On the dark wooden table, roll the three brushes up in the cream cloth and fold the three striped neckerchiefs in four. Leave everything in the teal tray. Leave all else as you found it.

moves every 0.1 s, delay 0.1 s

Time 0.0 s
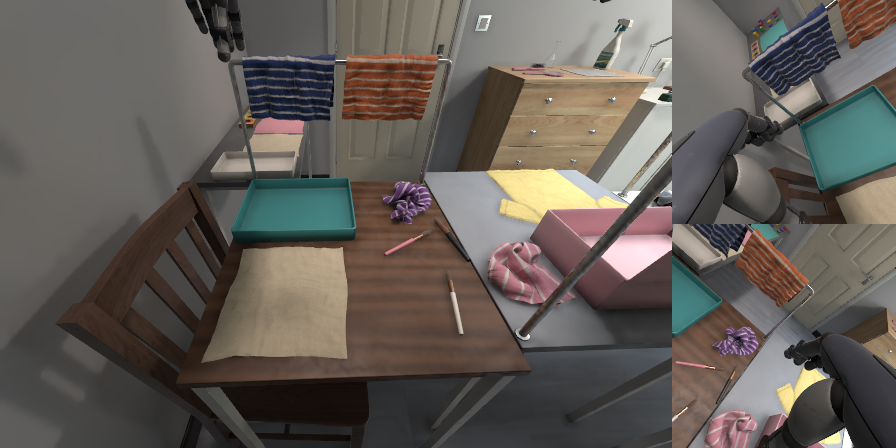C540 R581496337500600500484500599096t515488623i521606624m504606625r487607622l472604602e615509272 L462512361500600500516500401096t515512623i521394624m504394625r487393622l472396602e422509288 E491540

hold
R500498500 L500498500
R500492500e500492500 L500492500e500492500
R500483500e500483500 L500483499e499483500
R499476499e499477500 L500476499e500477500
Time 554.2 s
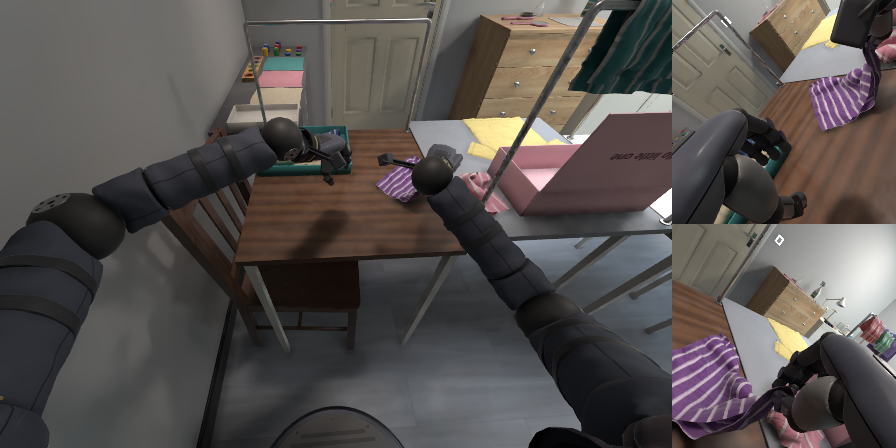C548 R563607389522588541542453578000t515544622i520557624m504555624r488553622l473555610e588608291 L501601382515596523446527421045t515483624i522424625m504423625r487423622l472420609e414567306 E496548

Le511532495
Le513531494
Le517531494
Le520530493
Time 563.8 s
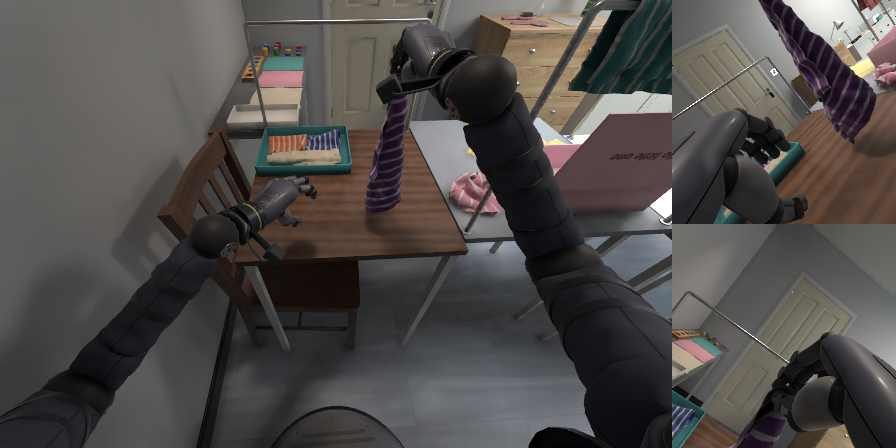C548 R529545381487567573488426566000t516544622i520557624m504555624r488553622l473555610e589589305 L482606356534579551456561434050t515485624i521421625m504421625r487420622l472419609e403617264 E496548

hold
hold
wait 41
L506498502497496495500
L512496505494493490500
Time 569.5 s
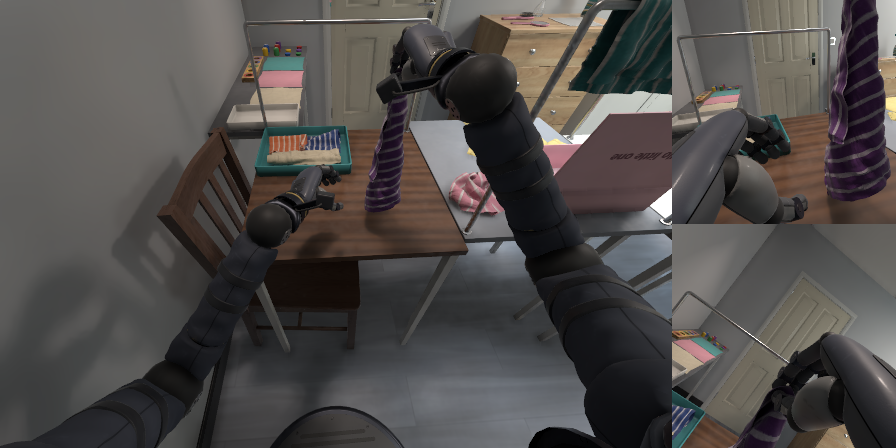C548 R529545381487567573488426566000t516544622i520557624m504555624r488553622l473555610e589589305 L501601364559568543515543411049t515486624i521421625m504421625r487420622l472419609e434625270 E496548

L515496506493492487500e515497507
L514496506493491488500e515496508
L515496506493491488500e515495509
L515497505492492488500t500499500r500501500e514495509
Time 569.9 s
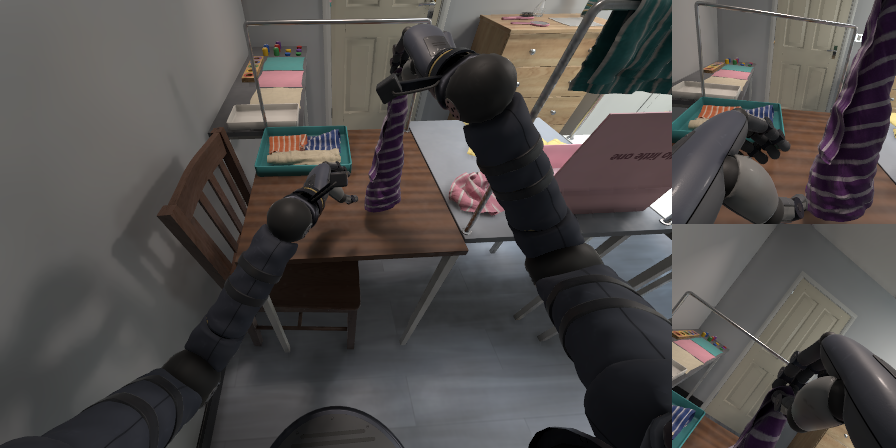C548 R529545381487567573488426566000t516544622i520557624m504555624r488553622l473555610e589589305 L508599366566561544533529410049t515486624i521421625m504422625r487420622l472419609e440624273 E496548

L515496505493492487500i500501500e514494509
L515496506493492487500e514493509
L515496506493492488500e514493509
L514496505493492489500e513493509
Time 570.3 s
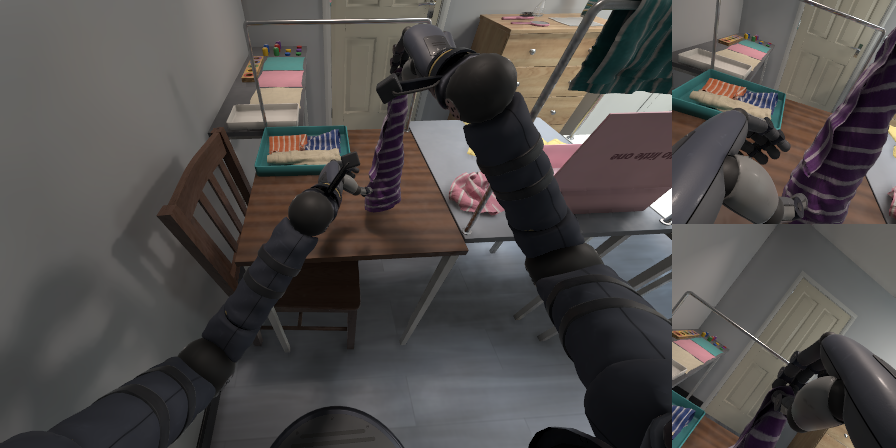C548 R529545381487567573488426566000t516544622i520557624m504555624r488553622l473555610e589589305 L515597369571553546548511413049t515485624i521421625m504422625r487421622l472419609e446621277 E496548

L509498503495495493500e508495506
hold
hold
hold
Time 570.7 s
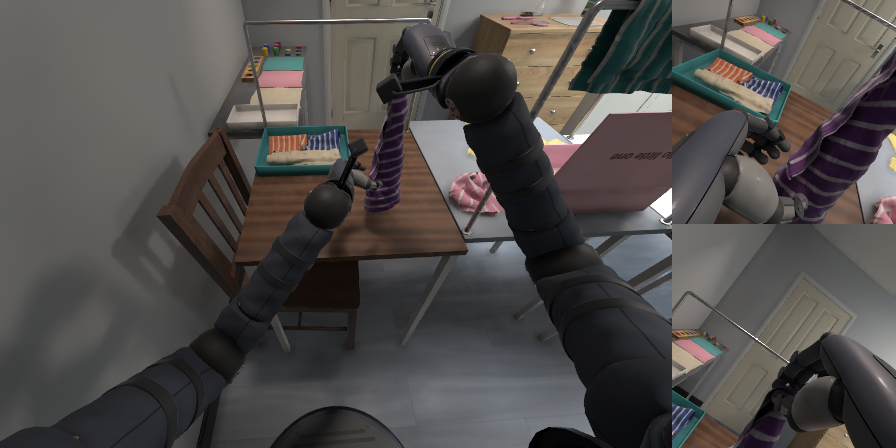C548 R528545381486567573488426566000t516544622i520557624m504555624r488553622l473555610e589589305 L519596371573549548555500417048t515485624i521422625m504422625r487421622l472419609e450619280 E496548

L501501504t500499500l500501500e497498503
L502503508r500501500e495495507
L502503510i500501500m500501500e493494508
L502503510i501500500l500501500e494493508
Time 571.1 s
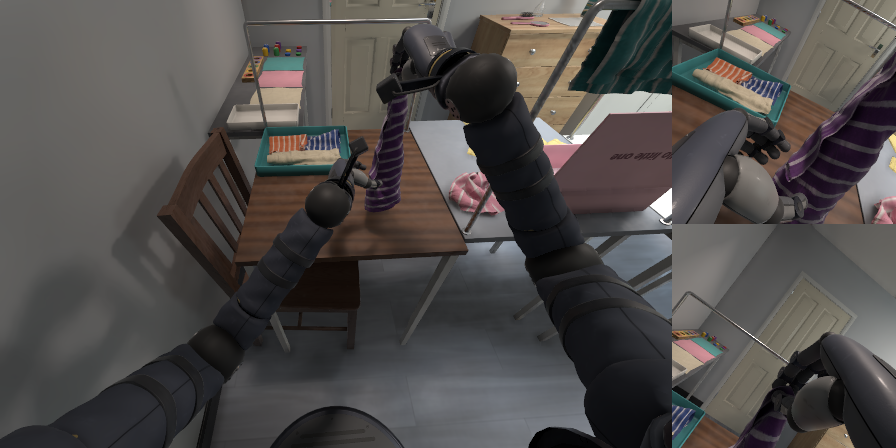C548 R529545381486567573488426566000t516544622i520557624m504555624r488553622l473555610e589589305 L519596372573549548555500416048t515484624i521422625m504422625r487421622l472419609e449618281 E496548

L502503509t500495500i500502500m500502500e494493508
L502503509t500499500i500501500m500501500r500501500l500501500e494494508
L501503509t500496500i500503500m500502500e494494508
L500502509t500501500i500500501m500501500r500501500l500501500e494493508
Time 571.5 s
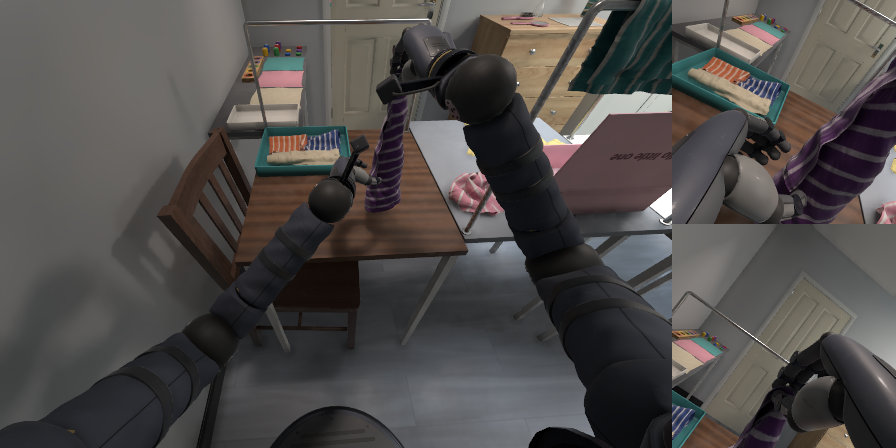C548 R529545381487567573488426566000t516544622i520557624m504555624r488553622l473555610e589589305 L520598377573549548555500416044t515482624i521423625m504423625r487422622l472420609e447615285 E496548

L499502509i500501500e494493508
L500501508t499500500r500504500l500503500e494493507
L500501508r500501500l500501500e497494505
L499501508e499496503
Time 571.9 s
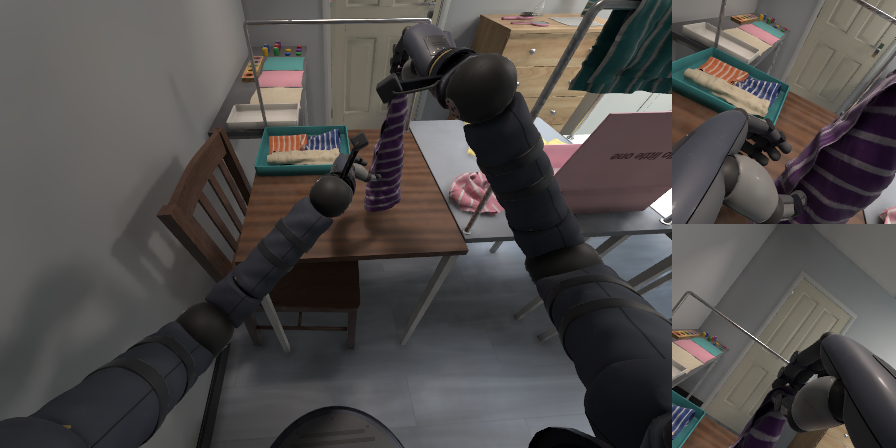C548 R529545381487567573488426566000t516544622i520557624m504555624r488553622l473555610e589589305 L520598380573549548555500416043t515482624i521424626m504424625r487423622l473421609e444612288 E496548

hold
L500500501
hold
hold
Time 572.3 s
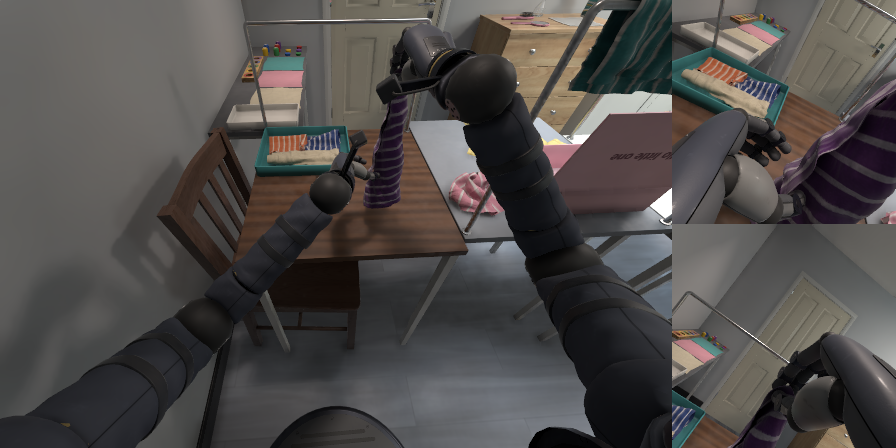C548 R528545381486567573488426566000t516544622i520557624m504555624r488553622l473555610e589589305 L520599383573549548555500416042t515481624i521424625m504424625r487424622l473422609e444611289 E496548

hold
hold
hold
hold
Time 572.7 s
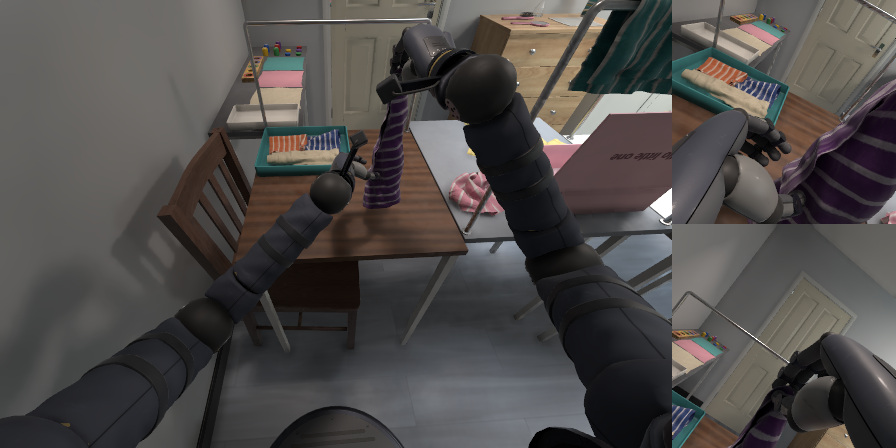C548 R529545381487567573488426566000t516544622i520557624m504555624r488553622l473555610e589589305 L520599383573549548555500416042t515481624i521424625m504424625r487424622l473422609e444611289 E496548

hold
hold
hold
hold
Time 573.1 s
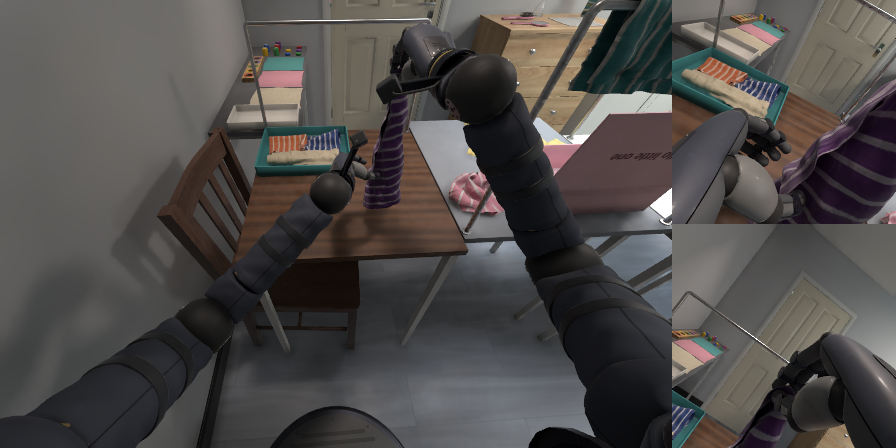C548 R529545381487567573488426566000t516544622i520557624m504555624r488553622l473555610e589589305 L520599383573549548555500416042t515481624i521424625m504424625r487424622l473422609e444611289 E496548

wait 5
Lm500501500r500501500
L499500499500497500500t501498500i500501500r500506500l500506500e500500500
L499500498500494500500t501494500i500503500m500502500e502499501
L500499497500493500500t501500500i500501500m500501500e503499501
L499499497500492500500t500496500i500503500m500502500r500503500l500502500e503498502
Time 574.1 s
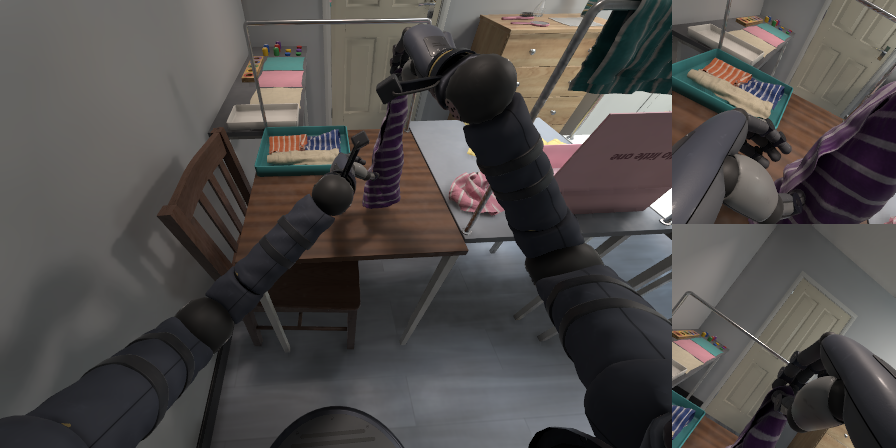C548 R529545381487567573488426566000t516544622i520557624m504555624r488553622l473555610e589589305 L520599382571549551558500419039t515479624i521425625m504425625r487428622l473426609e445611290 E496548

L499499497500492500500t500498500i500503500m500503500e503498502
L499499497500492500500t500496500i500505500m500505500r500503500l500503500e503497502
L499499497500493500500t500496500i500505500m500505500e503497503
L499499498501493500500i500504500m500505500e503497503
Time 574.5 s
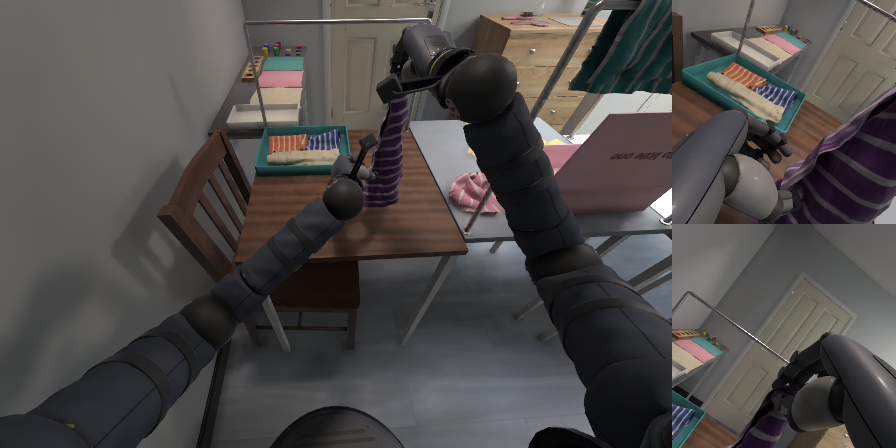C548 R529545381487567573488426566000t516544622i520557624m504555624r488553622l473555610e589589305 L519599381564549559568500426032t515476624i521429625m504429625r487432622l473429609e446610290 E496548

Lt500496500i500502500m500501500r500503500l500504500
Lt500499500i500501500m500502500r501500500l500501500
Lt500496499i500502499r500505500l500505500
Lt499500500i500501500r500499500l500499500
